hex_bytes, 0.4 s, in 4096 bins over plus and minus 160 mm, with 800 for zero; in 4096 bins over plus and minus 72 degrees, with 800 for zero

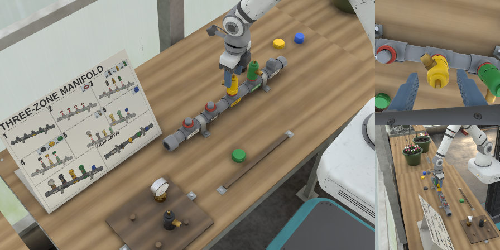R 139 1092 1038, 0 100 -1, 54 0 84, 53. Base. Camera 1228, 0 79 61, 100 0 0

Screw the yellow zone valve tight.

7FD8027F67F980129E838800800800
